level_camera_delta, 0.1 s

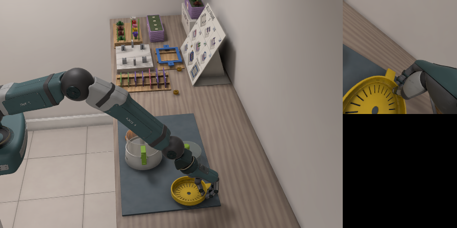R 110 1092 1083, 0 100 0, 100 0 -10, 0, tips 15 37 124, 21 54 126, 4 50 125. Base. Camera 1126, -1 57 82, 100 1 0

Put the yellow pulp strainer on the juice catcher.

R500499500500500500500t502523491i498484492m501494497 B500500500
